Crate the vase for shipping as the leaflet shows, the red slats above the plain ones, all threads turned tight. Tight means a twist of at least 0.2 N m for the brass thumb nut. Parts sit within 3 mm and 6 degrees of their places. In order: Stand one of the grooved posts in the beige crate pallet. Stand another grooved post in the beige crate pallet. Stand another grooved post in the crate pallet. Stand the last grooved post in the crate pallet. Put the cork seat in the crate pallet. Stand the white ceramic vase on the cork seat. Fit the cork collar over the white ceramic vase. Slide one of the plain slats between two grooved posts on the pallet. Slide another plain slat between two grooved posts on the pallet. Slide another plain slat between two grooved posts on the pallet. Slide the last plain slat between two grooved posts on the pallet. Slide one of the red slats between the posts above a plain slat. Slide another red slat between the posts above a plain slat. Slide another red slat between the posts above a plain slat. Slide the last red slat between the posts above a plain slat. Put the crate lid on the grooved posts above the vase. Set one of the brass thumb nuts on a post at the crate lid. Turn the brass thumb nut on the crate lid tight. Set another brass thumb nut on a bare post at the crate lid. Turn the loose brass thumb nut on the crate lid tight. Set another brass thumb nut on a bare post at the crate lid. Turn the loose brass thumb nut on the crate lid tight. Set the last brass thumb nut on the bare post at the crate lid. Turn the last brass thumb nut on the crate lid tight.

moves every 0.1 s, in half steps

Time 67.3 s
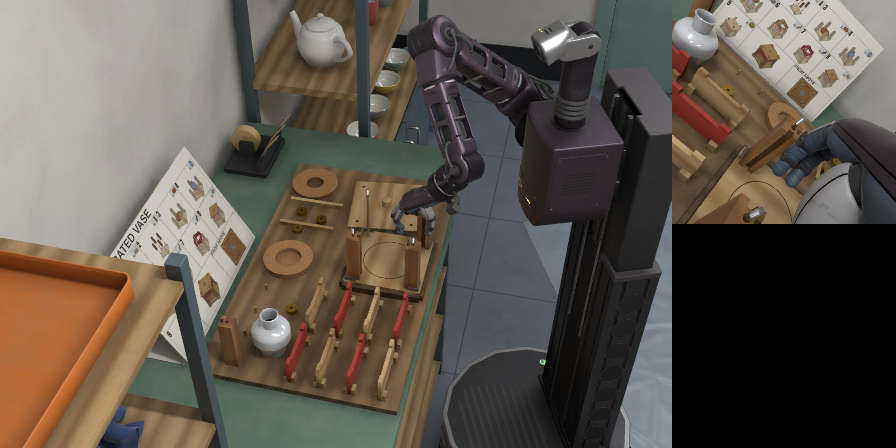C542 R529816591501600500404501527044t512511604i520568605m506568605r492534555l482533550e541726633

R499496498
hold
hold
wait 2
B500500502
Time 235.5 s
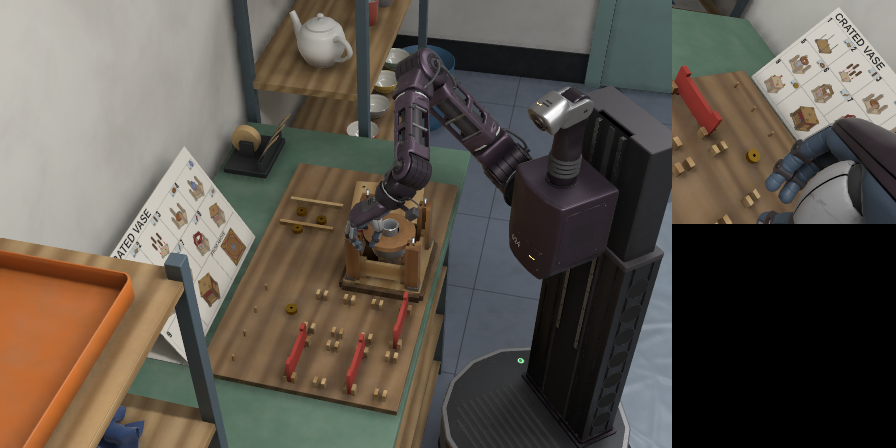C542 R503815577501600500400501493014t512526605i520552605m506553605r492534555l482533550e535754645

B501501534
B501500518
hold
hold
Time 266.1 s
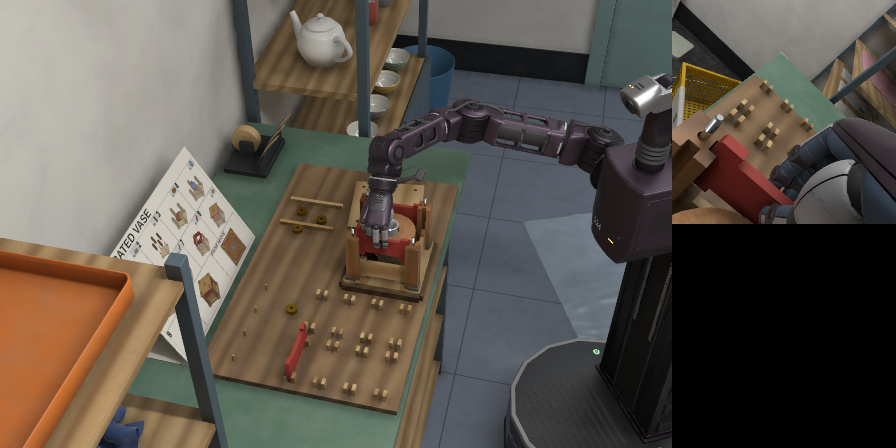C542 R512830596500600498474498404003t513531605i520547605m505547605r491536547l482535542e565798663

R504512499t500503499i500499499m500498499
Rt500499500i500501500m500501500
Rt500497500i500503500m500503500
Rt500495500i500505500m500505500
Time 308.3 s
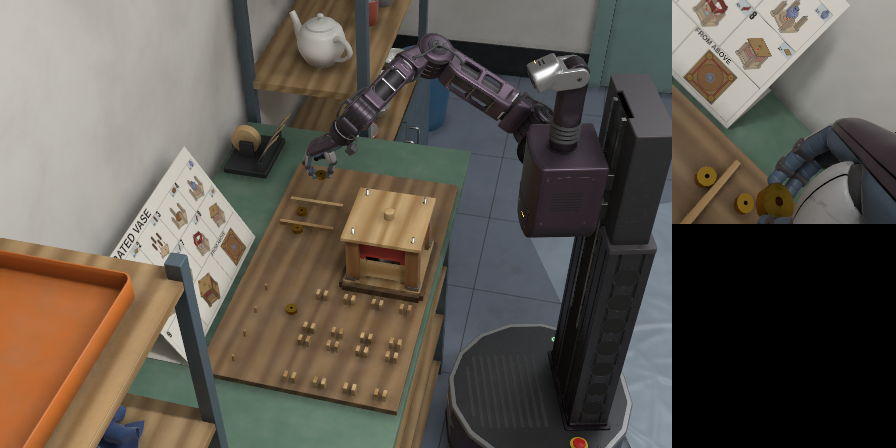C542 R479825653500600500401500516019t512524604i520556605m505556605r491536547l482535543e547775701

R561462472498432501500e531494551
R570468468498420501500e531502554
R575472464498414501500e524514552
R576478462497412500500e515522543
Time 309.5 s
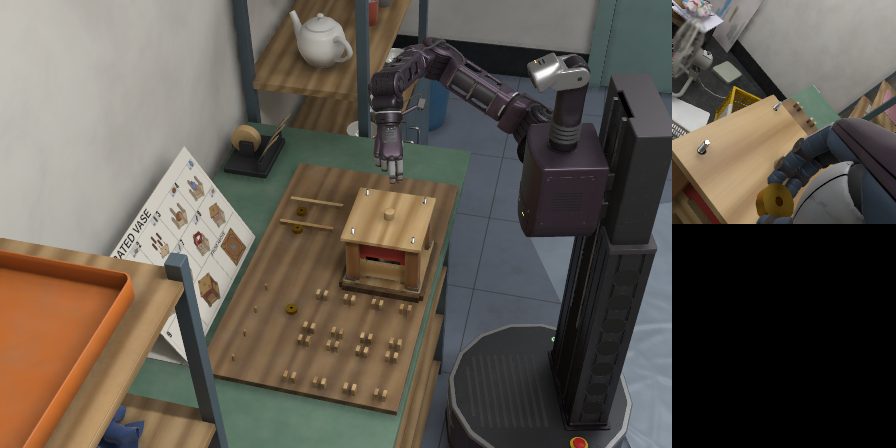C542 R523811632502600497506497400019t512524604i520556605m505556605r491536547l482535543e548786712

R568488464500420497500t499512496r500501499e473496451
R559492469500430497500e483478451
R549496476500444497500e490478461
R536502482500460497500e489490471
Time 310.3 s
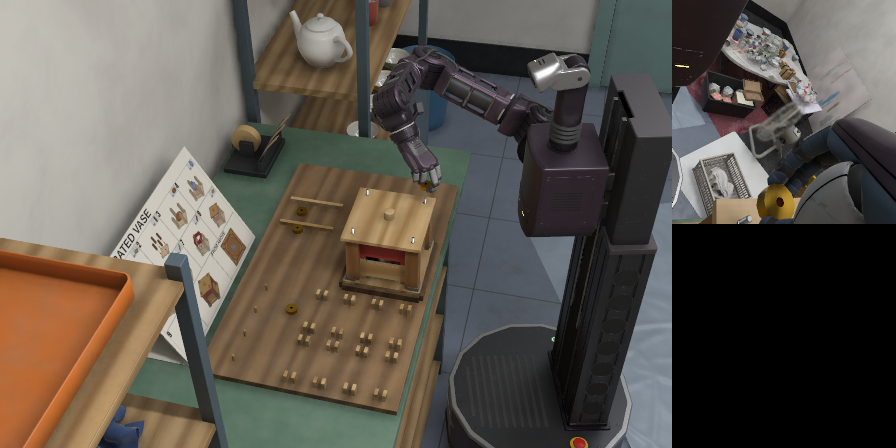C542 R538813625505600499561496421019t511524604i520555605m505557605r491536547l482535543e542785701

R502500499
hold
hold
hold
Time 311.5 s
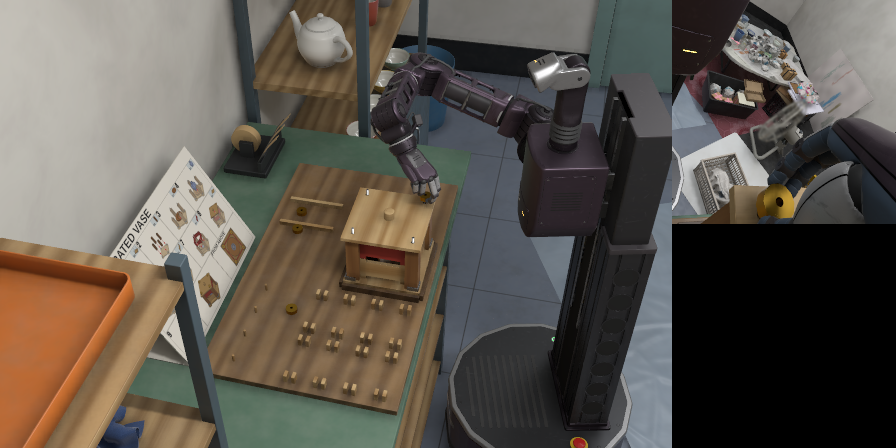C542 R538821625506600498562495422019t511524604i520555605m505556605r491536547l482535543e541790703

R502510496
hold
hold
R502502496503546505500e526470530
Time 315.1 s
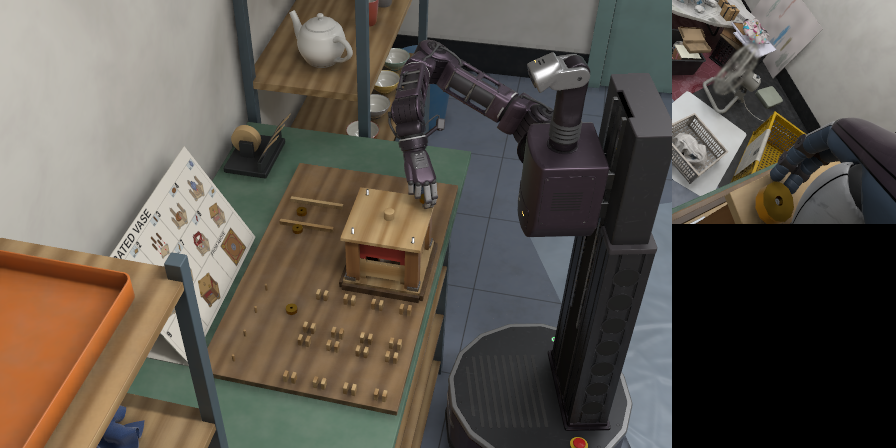C542 R538823625500600500535500406033t512517605i520562605m505562606r492534556l482533549e545787708

R504498495500436500500
R503498498500466500500t500505500i500494500m500494500
Rt500502499
Rt500507498i499495499m500498499r500500499
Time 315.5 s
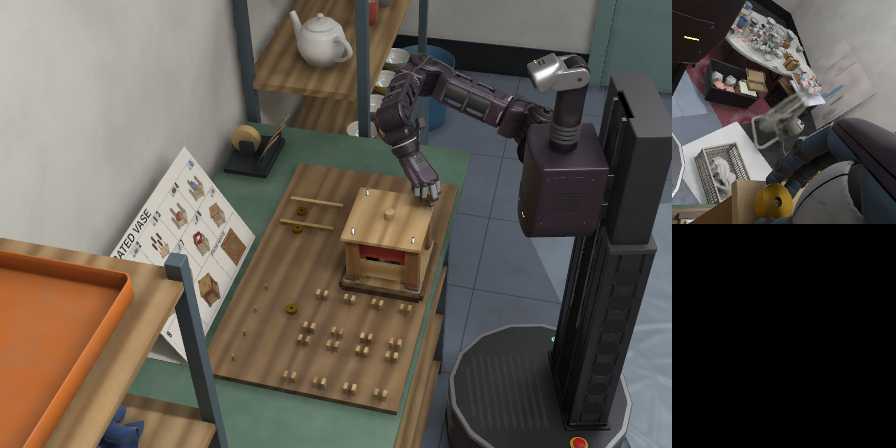C542 R538822624501600499562499421021t513521605i521555606m505555606r492534556l482533549e541790703

Rt501512497i499493498m500496498r500500498l501500498
Rt501516495i499491497m500495497r500500497
R503500498503504500500t501515496
R503498498503540500500t501515496m500495498r500500498l500500498e520480528
R504498499502584503500r500500498
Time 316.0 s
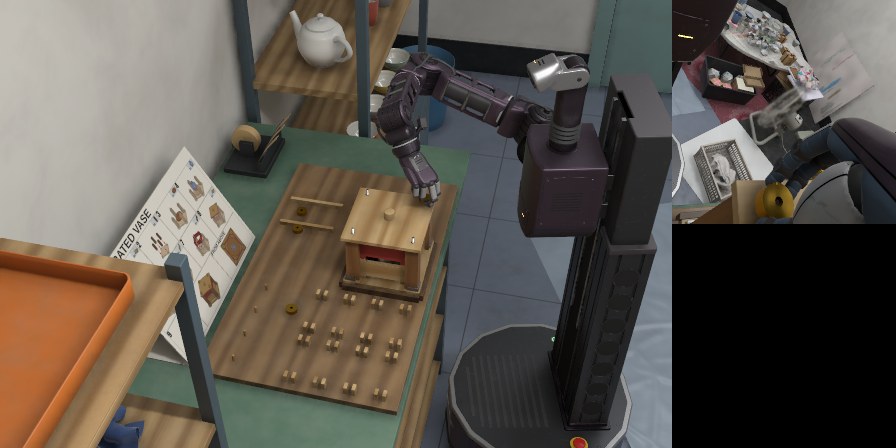C542 R538823624501600501553500415019t512523604i521554605m505554604r492533553l482533547e542789704

R504498499500608503500t503515496r500500498l500500498e558436555
R503498498498614501500
R503498498498610501500t505515496i498492498r500500498l500501498
R503498498498608501500e573386483
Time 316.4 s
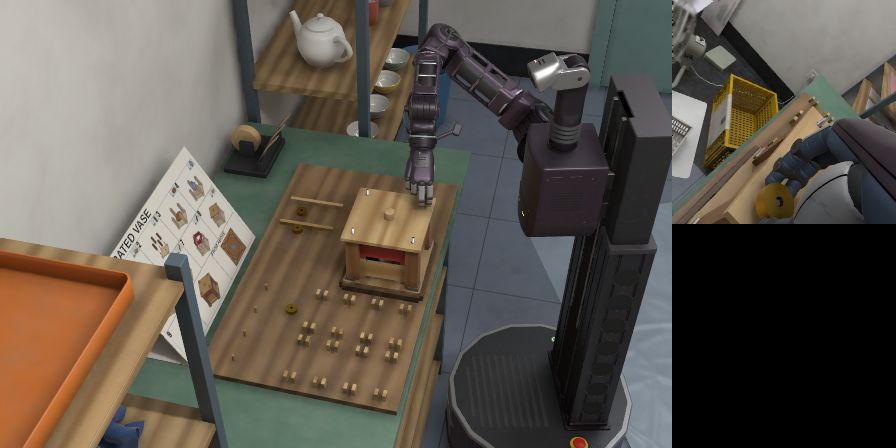C542 R538823625500600501478501403019t511523604i521554605m505554605r492533550l482534545e554774712

R505498497500606500500
R505498497501606502500t505515496r500501498l500501499
R504498495501608502500e556408409
R502498496500612503500
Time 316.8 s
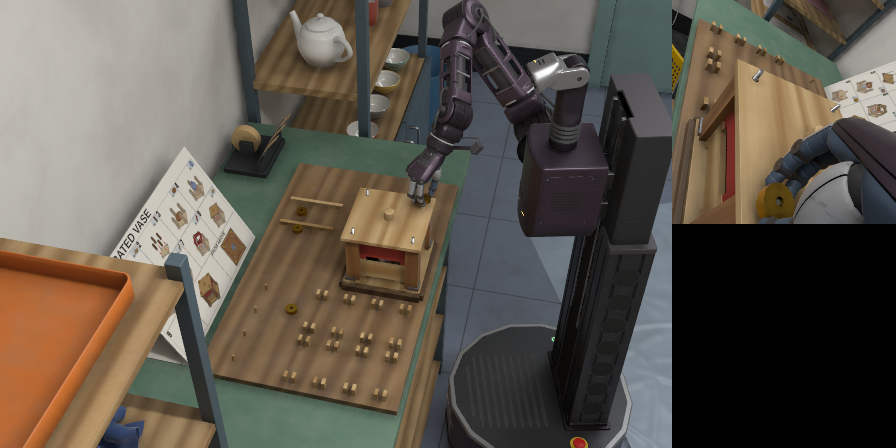C542 R538823625501600501417501444019t511523604i521554606m505555605r492534548l482535543e567752699

R502498496501614502500e529446389
R501498494502616503500t506514496i498490497r500501499l500500499
R501498494502616503500
R501498494501616502500
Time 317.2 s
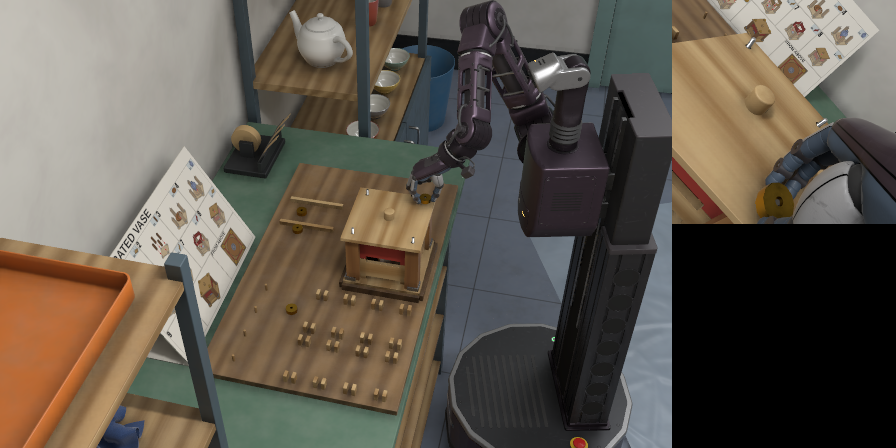C542 R538823625500600500403500523019t512523604i521555606m505555605r492535547l481535543e573743676

R501498494501594502500t503507498i499495498m500497499
R501498494501556502500t499500500i500499500m500500501r500499500l500500501
Rt500498500i500502500m500502500
R500498497502496499500t500496500i500504500m500504500
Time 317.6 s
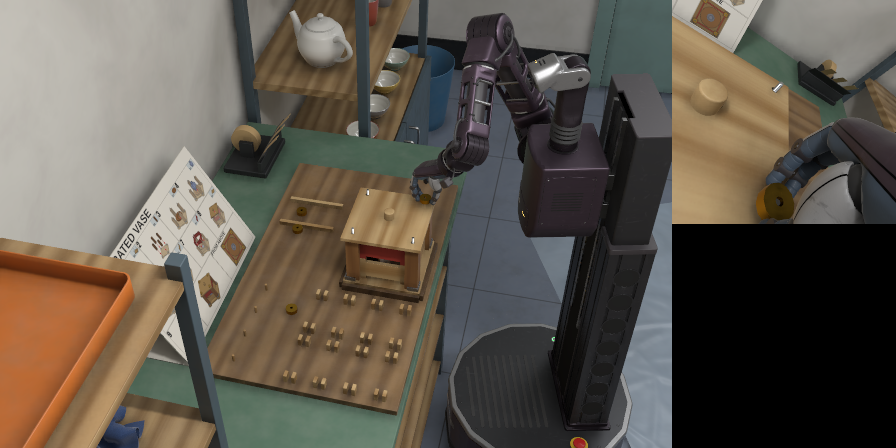C542 R538823624500600500422500563022t511522605i521556606m505556606r492534547l481535543e574743664

R500500497502464499500t501494499i500508499m500507499r500500502l500500501
R502500499502426499500t501495500i499506500m500506500r500501504l501498504
R503500500500400500500t501497500m500503500r500500504l501499503e465522607
R501500502499392498500i499500500
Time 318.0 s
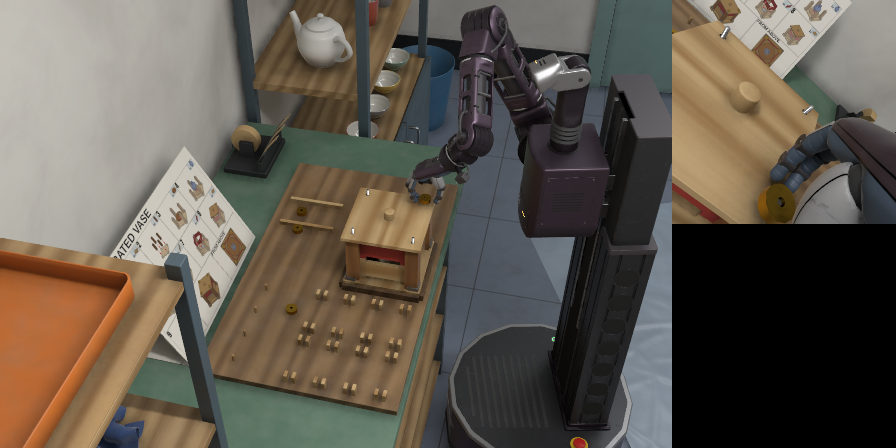C542 R538822624500600501402500522034t512516604i520563606m505563605r492535551l482534546e571744677

R498500501499390498500t501500500i500499500r500498503l501499502
R500500500500390500500l500499503
R502500499500392500500r500500502e471566606
R502500499500394500500e478564587
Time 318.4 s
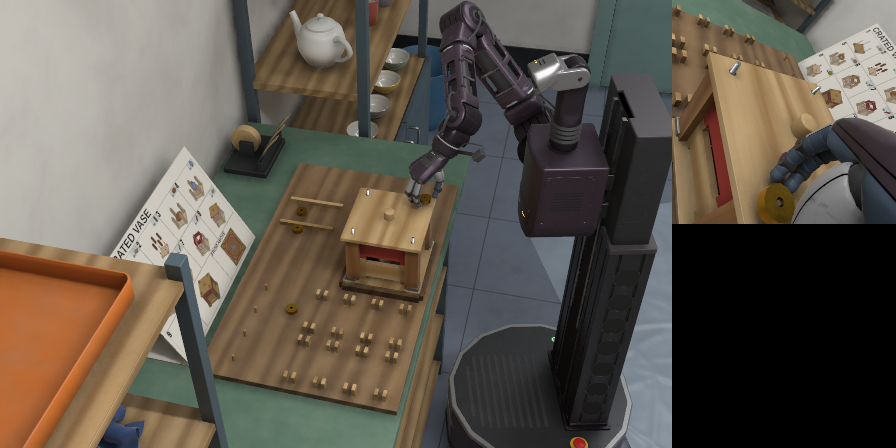C542 R538823624500600501416500446034t513516604i520562606m505563605r492533554l482533549e563756701

R500500500499396498500r500501501l500500501
R499500498500394497500r500500501
R496500498500392497500r500500501
R499500498500392497500
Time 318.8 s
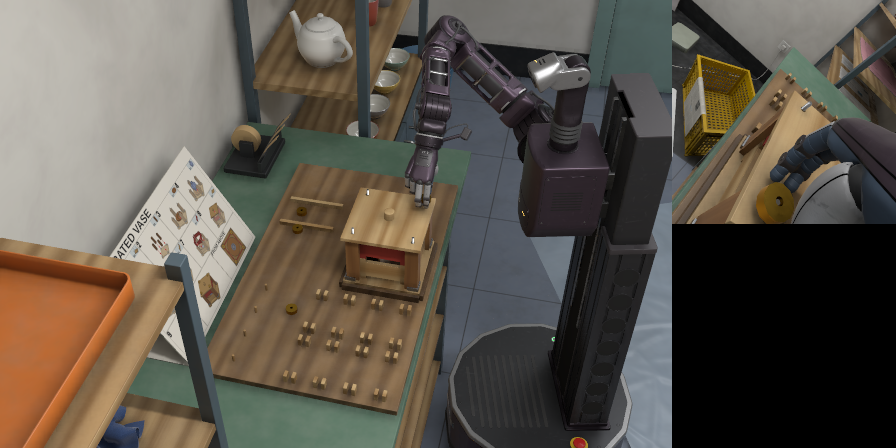C542 R538822625500600501475501403034t513516604i520562606m505563605r492533555l482533550e555773712

R500500497499390498500e441584483
R502500496499390498500
R502500496499400498500t500509500i500494500m500491500
R502500496502432499500t500511500m500489500e468528459
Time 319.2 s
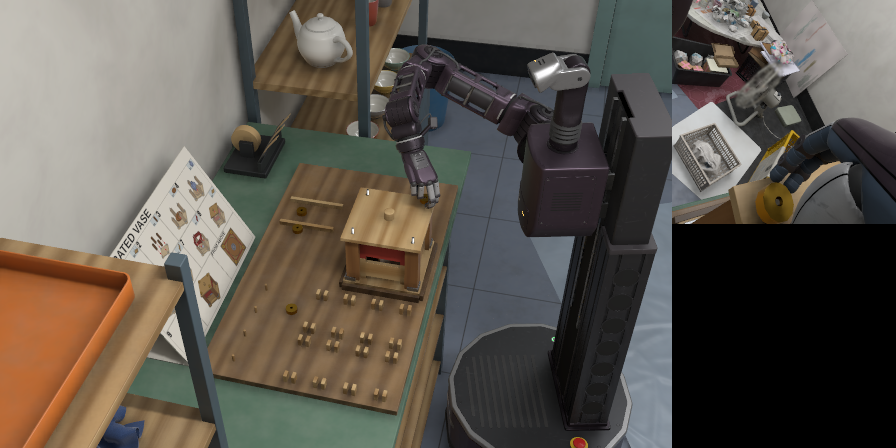C542 R538822625500600500548500413030t513518604i520561606m505561605r492533555l482533550e543789706

R502500499502464499500t500507500i500494500m500495500
Rt500499500i500496500
R502500499500496500500t500504499i499497499m500497498
Rt501510497i499495498m500494497r500500498l500500498
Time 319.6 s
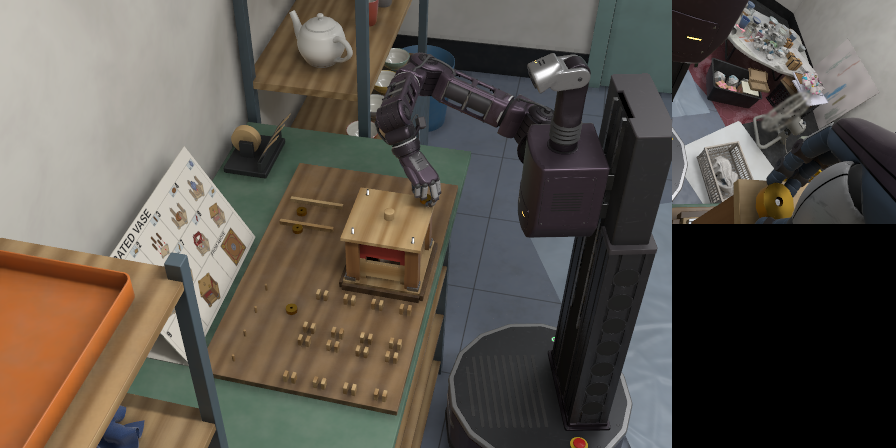C542 R538822625500600500562500422021t513522605i520556606m505557606r492533555l482533550e541790702

Rt501509498m500494498l501500498
R502500499501504502500r500500497
R503500498501538502500l501501498
R503500498501582502500t500508498r500500498e539462548
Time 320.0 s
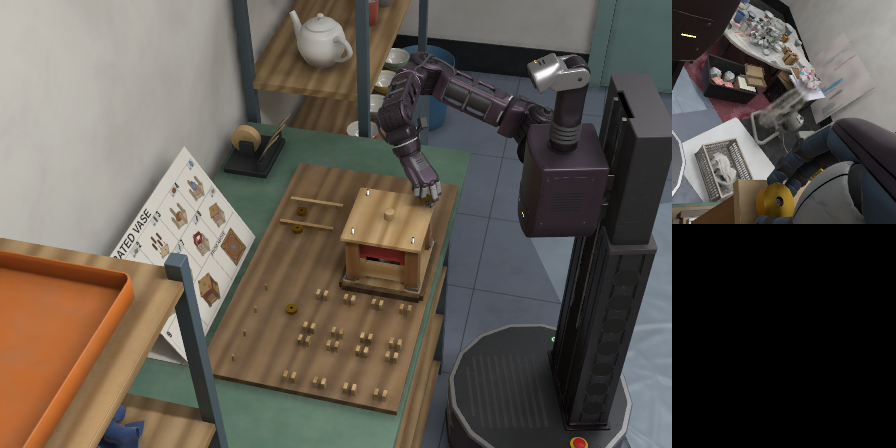C542 R538823624500600501554501416020t513523604i520556605m505556605r492533552l483533548e542789704

R503498498500608500500r500500498l500500498
R503498498498614501500t500510497m500494498r500500498l500500498e565420540
R500500497498610501500t501511497i499495499m500493498r500500498
R502498496498606501500t502512497r500500498l500500498e572388484
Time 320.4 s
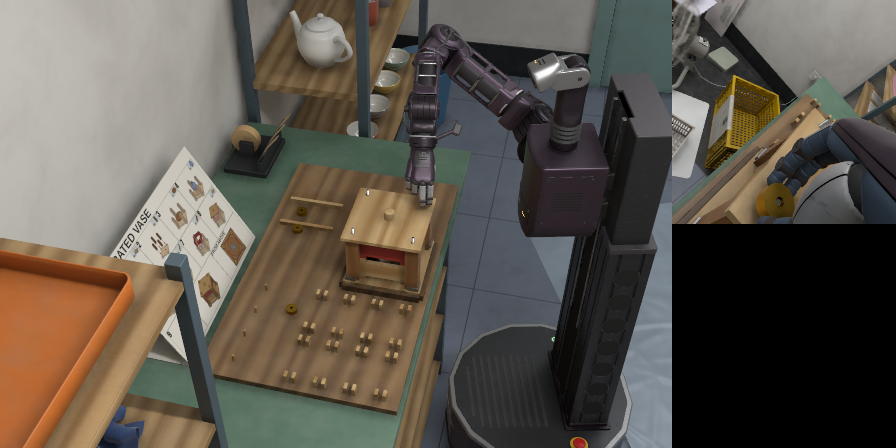C542 R538823624500600501470501405019t512523604i520555605m506556605r492533550l482534545e558768710

R502498496498606501500r499501498
R502500496498604501500l500501499e565394432
R502500496500608500500m499493497l500501499
R500498497501612502500
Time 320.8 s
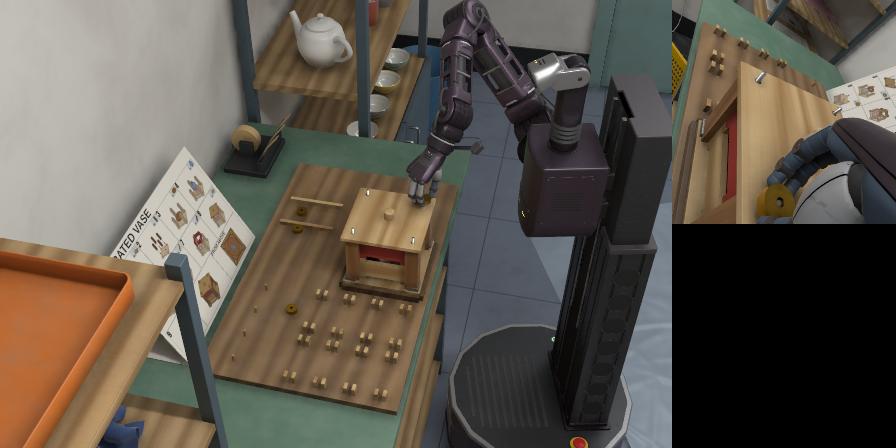C542 R538823624501600501418501443019t512524604i520555605m505556605r491534548l482534544e567752699

R500500497501614502500r500501499l500501499
R500500497500616503500e509470391
R500500497501616502500
R500500497501616502500e514486385
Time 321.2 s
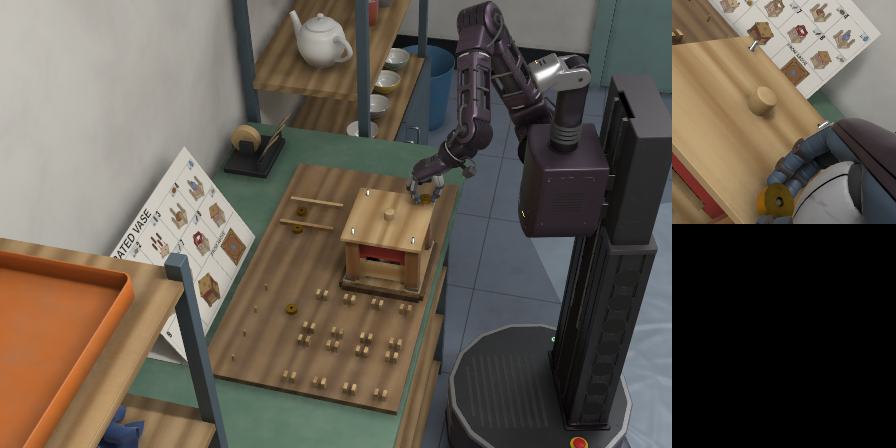C542 R538823624500600500402500521019t513523604i520555605m505556605r491535547l482535543e571744677

R500500497501598502500t501507498i500497499m500496499r500501500
R500500497500560500500t500501500i500499500m500499500r500500501e513496442
Rt500498500i500502500m500502500r500499500
R502500499500496500500t501496500i500504500m500504500
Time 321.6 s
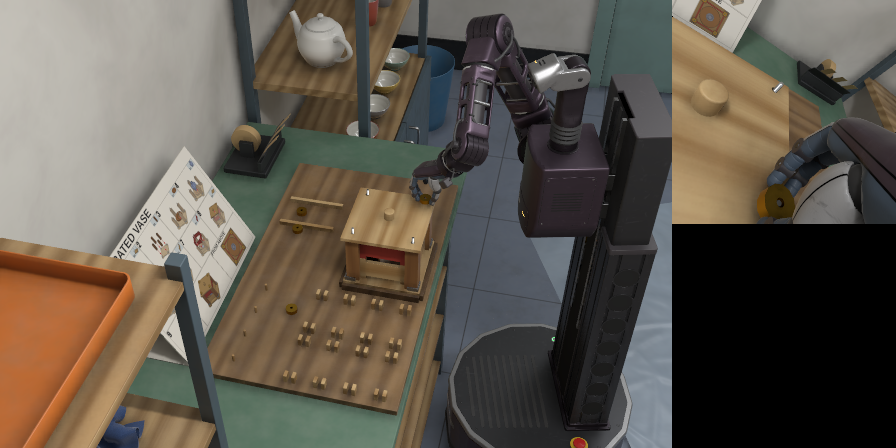C542 R538823624500600500422500563022t512522604i520556605m505557606r492535547l482535543e574743664

R502500499502468499500t501494500i500506500m500506500r500500501l500500501
R502500499502430499500m500504500r500498502l500499503
R502500499502402499500t500497500r500499505l501497504e463522604
R501500502499392498500l500499503
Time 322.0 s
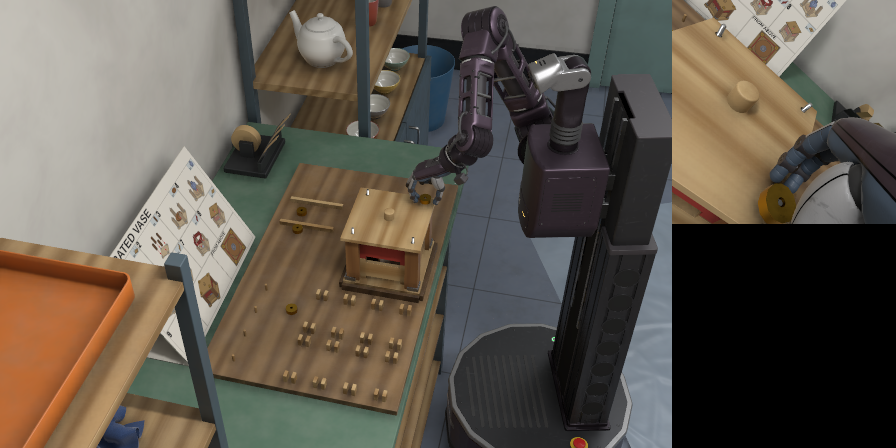C542 R538823624500600501403500525033t513517604i520562605m505562606r492533550l482534545e571744675

R501500502499390498500r500500503
R501500502500390500500r500500502l500500501
R502500499500390500500r500500502l500500501e469566609
R500500500499392498500l500500501e477566592
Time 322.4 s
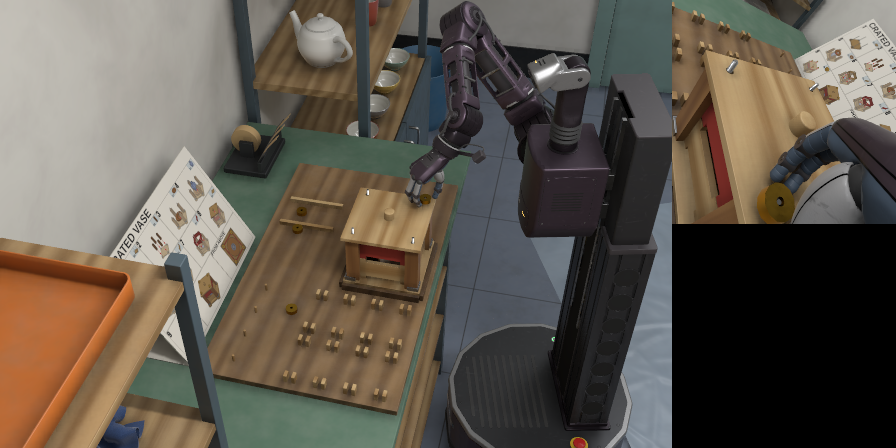C542 R538823624500600501414500448033t513517604i520562605m505562606r492533553l482533547e563756700

R499500498499394498500r500500502l500500501
R499500498499394498500l500500501
R498500497499394498500r500501501l501499502
R499500498500394497500
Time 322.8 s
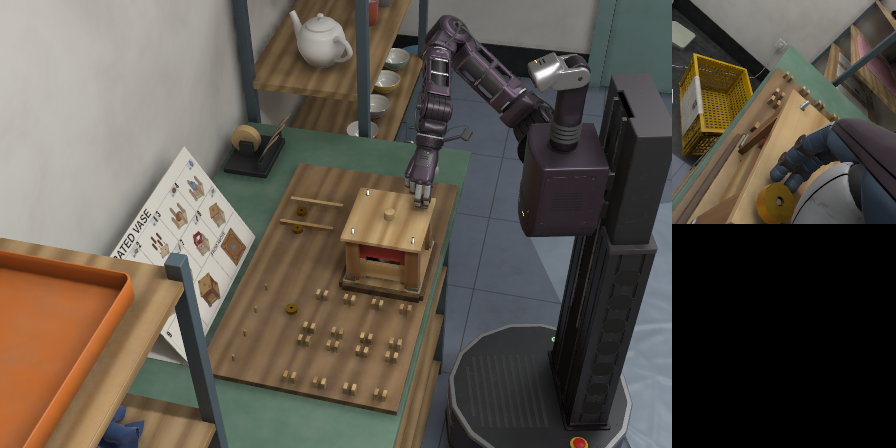C542 R538823625499600501473501404033t513516604i520562605m505562606r492533555l482533549e555773712

R500500497500390497500e442582484
R502500496500388497500
R502500496499398498500t500508500i500495500m500491500
R502500496499428498500t500511500m500489500
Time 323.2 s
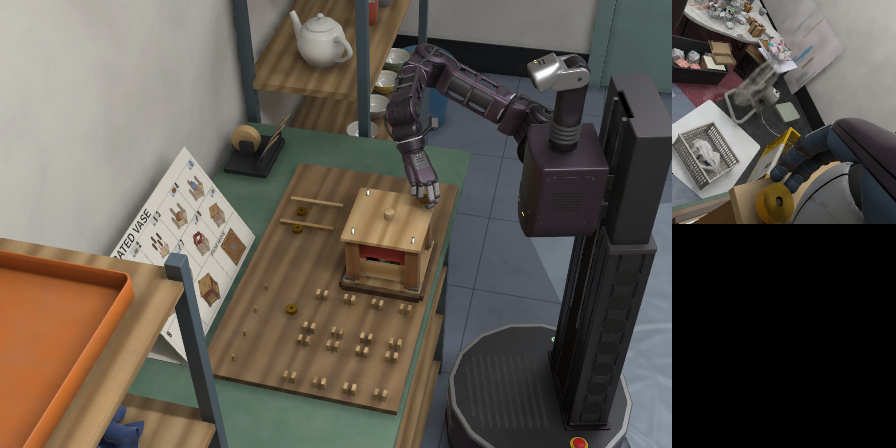C542 R538823625500600500547501412030t513518604i520561605m505560606r492534555l482533550e544788706

R503500498500460500500t500505500i500494500m500494500
Rt500499500i500494500
R503500498502496499500t500501500i500498500m501498499
Rt500507498i499498499m500495498
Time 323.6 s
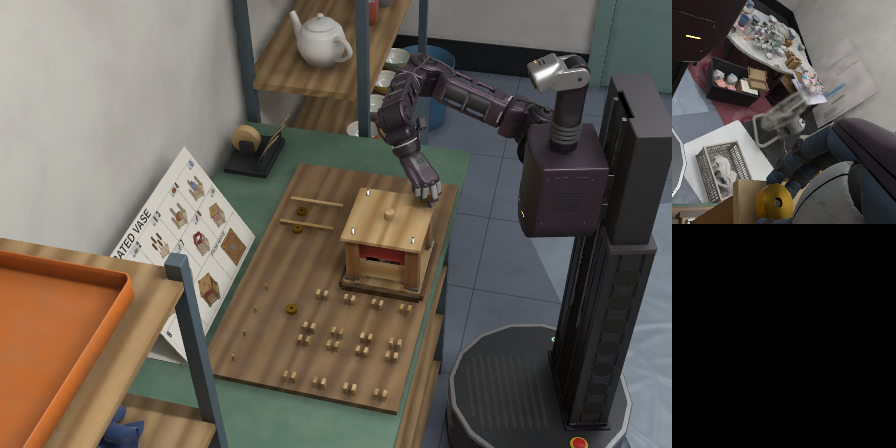C542 R538823624500600500562500421022t513521605i520556606m505555606r492534555l482533550e541790702

Rt501513497i499496499m500493498r500500497l500500498
R502500499501502502500t501513496i499495498m500493497l501500498
R503498500501534502500l501500498e517482525
R503498500501578502500t501510498i500496499m500494498r500500498l501500498e540460550
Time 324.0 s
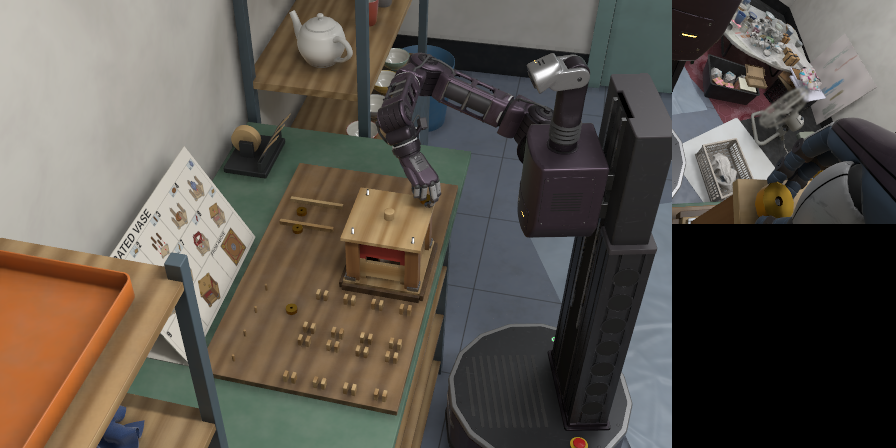C542 R538823624500600501555501416019t513523604i520556605m505555605r492534553l483533548e542789704

R503498500498606501500t501510498r500500498l500500498
R504498499498614501500t502512497i499495499m500492497r500500498l500500498e564424543
R503498498498612501500t502513496i499494498r500500498l500500498
R503498498498608501500i499493498m500491496r500500498e571388489
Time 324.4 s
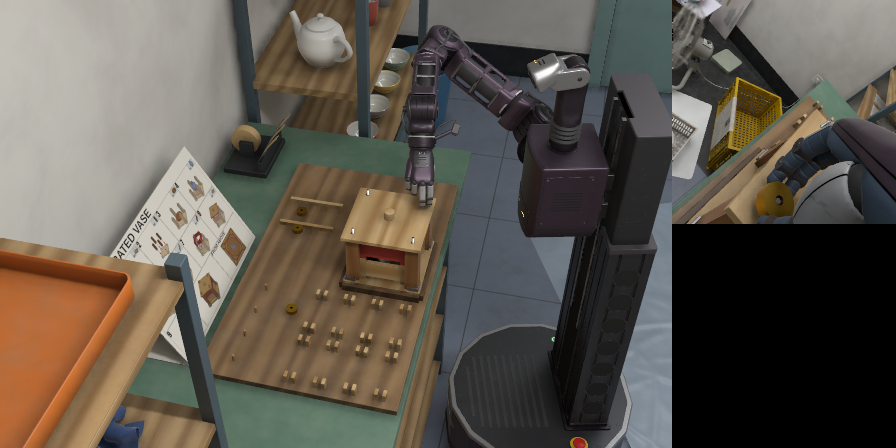C542 R538823625500600501482501402019t512524604i520556605m506555606r492534550l482533545e554775712

R505498497498608501500r500500498l500501498
R505498497498606501500m499491497r500501498e564392435
R503498498498606501500
R502498496500610503500e548420398
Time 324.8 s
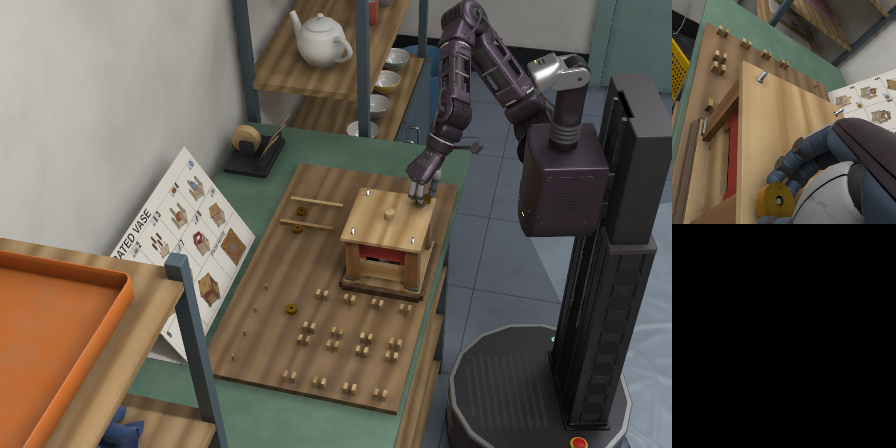C542 R538823625501600500419501441019t512524604i521556605m505555606r492534548l482534544e566754701

R502498496501614502500
R500498497501616502500t504513497r499501499l500501499e511466390
R500498497500616503500
R499498496500616503500e517482385
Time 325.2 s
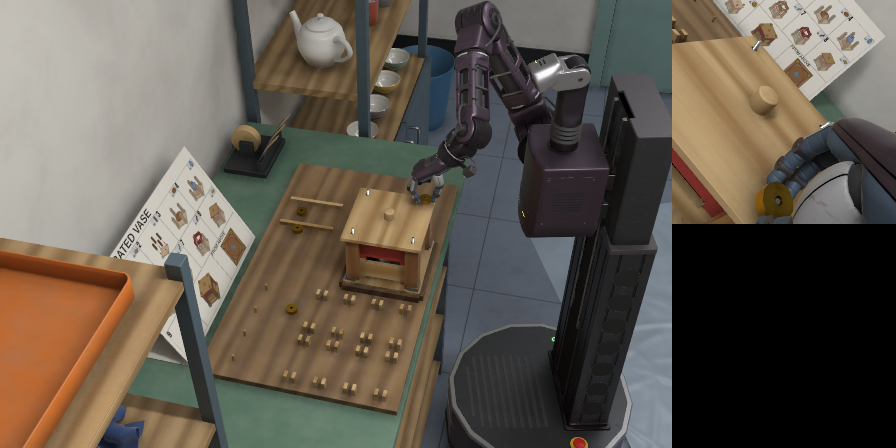C542 R538823625500600500402500518019t513523605i520555605m505554606r491535547l482534543e570745679

R501498494501602502500t501509498i499497499m500496498
R501498494501564502500t500502499i499500500m500501500
Rt500498500i500502500m500502500
R500498497500500500500t501496500i501504500m500503500
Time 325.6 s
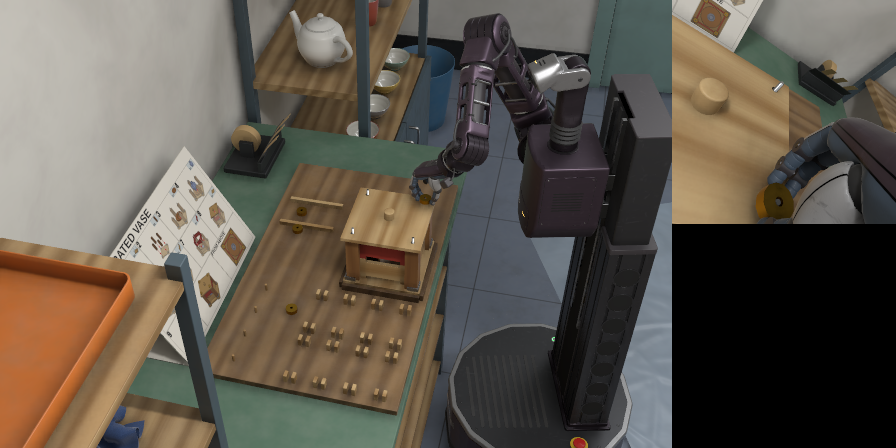C542 R538823624500600500422499562022t512522604i520557605m505556606r491535547l482535543e572743665

R502500499500474500500t501494500i501507500m500507500r500500501l500500501
R502500499500436500500i500504500m500507499l500499503e497498556
R502500499502404499500t500497500m500504499r500499505l500498505e478514594
R501500502502392499500i499500500r500499504l500500503e457536620
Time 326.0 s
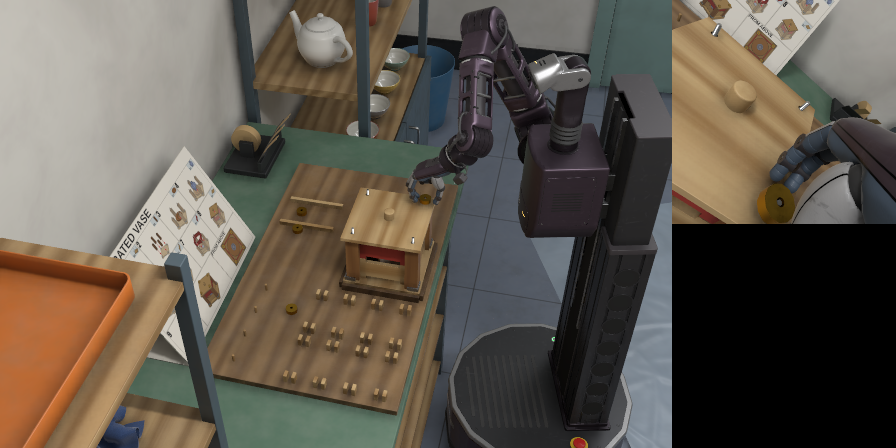C542 R538823624500600501404500527033t513517605i521562605m505563605r491535549l482533546e571744675

R500500503500390500500m500499500l501500502
R500500500499390498500r500500502l501500501
R502500499499390498500l500500501e471566611
R500500500500392500500r500500502l500500501e480564593
